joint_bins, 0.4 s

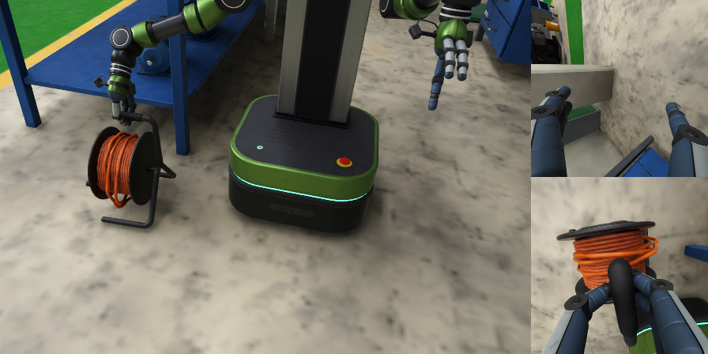R joints 77 -2 70 44 -63 86, 229 -546 318, 1 0 -100, -100 3 -1, 0, tips 0 -1 143, 12 2 144, -12 2 144. L joints 15 -18 140 3 -112 -14, 429 279 665, 77 0 -64, -64 0 -77, 126, tips 0 75 145, 12 -74 147, -12 -74 147. Torso joints 340. Camera 1296 75 1042, -78 -13 -61, -21 98 7

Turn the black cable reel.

145 131 113 130 126 106 0 128 128 128 128 128 128 128 128 128 128 128 128 128 128 128 255 128 128 128 128 128 128 128 128 128 128
